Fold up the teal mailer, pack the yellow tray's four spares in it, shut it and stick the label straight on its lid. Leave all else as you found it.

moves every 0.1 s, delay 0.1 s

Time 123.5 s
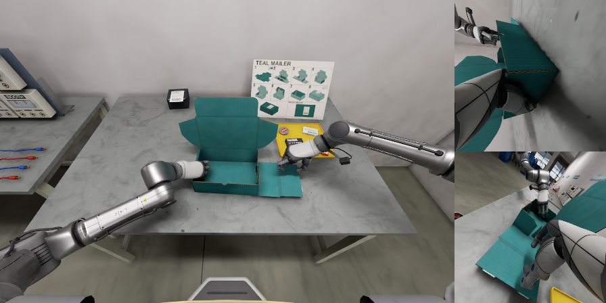C549 R566651355488599491401488504027t515520622i517581623m507547580r489543571e637576293 L469661365493571570400496493004t519448633i524428634m507427635r489427631e384621271 E500549

R521537506487499502500 Lt504470483
R514531503493500501500 Lt504470483
R506514501497500500500 Lt504470483
Lt504470483
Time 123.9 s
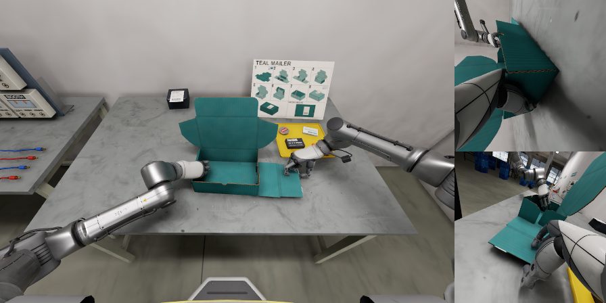C549 R573663356484596475401485505027t515520622i517581623m507547580r489543571e631584296 L469661365493572569400496493004t519448633i524429634m507427635r489427631e384621270 E500549

Lt504470483
Lt504470483
Lt504470483
Lt504470483
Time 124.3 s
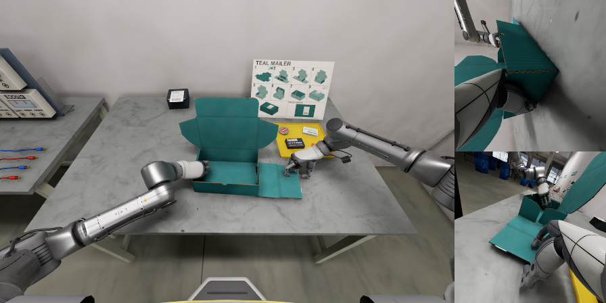C549 R574663357485596475401486505027t515520622i517581623m507547580r489543571e631584297 L469661365492571570400496493004t519448633i524429634m507427635r489427631e384621271 E500549

R498499500 Lt504470483
Lt504470483
Lt504470483
Lt504470483
Lt504470483
L498507501507499500500t504470483
R499500501 L498506499507498501500t504470483
